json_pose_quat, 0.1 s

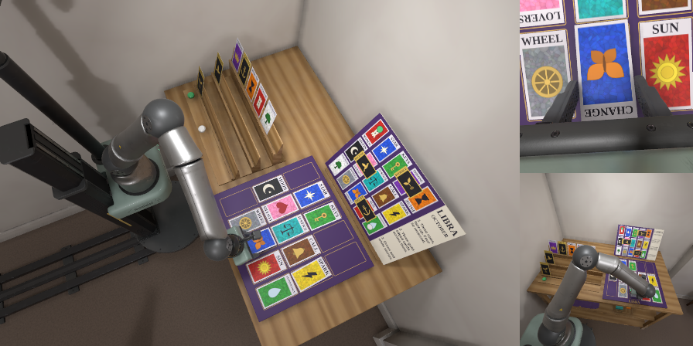R 336 -438 845, 40 -1 -92, -1 -100 0, 67. Camera 301 -595 1860, 16 35 -92, 91 -41 0
{"arm": {"position": [0.336, -0.438, 0.845], "rotation": [0.002, 0.979, -0.005, 0.205], "gripper": 0.067}}

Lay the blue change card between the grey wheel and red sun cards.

{"arm": {"position": [0.336, -0.438, 0.843], "rotation": [0.002, 0.979, -0.004, 0.205], "gripper": 0.066}}
